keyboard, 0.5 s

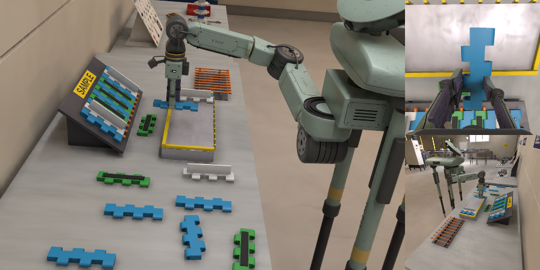R -53 645 1447, -1 100 -1, -3 -1 -100, 37. Base. Camera 769, 3 47 88, 100 -7 0

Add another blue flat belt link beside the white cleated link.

> d47 r9 w115 q1 x10
